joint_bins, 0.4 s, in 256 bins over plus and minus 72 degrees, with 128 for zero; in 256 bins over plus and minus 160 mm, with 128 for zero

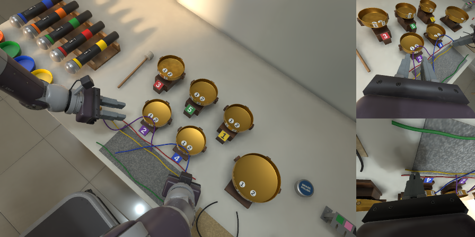R joints 6 48 41 76 122 19 -154, 538 -181 35, 44 23 -87, -47 88 -1, 2. L joints 3 32 60 80 135 50 7, 522 94 112, 66 -50 -56, -60 -80 1, 30. Torso joints 784. Camera 401 -199 749, 34 22 -91, 71 -69 10

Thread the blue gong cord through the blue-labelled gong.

129 127 127 130 125 126 130 1 128 128 128 128 128 128 128 81 128
